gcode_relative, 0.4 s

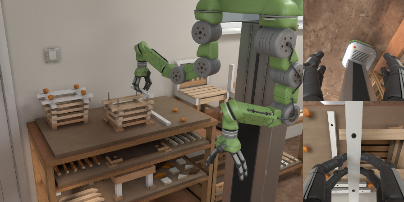R 214 -608 221, 0 0 -100, 100 2 0, 22, tips 18 -18 146, 18 20 146, -18 19 146, -18 -19 146. L 264 190 110, 0 0 -100, 34 -94 0, 126, tips 18 74 147, 18 -74 147, -18 -74 147, -18 74 147. Base. Camera 1069 965 770, -48 -82 -33, -86 50 1

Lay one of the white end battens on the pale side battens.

T1 G91 G1 X0.1 Y0.2 Z-10.3 A0.0 B0.0 C0.0 S7.0
T1 M100 (thumb) 0.0 -0.3 1.0
T1 M100 (index) 0.0 -0.9 -1.0
T1 M100 (ring) 0.0 0.0 -1.0
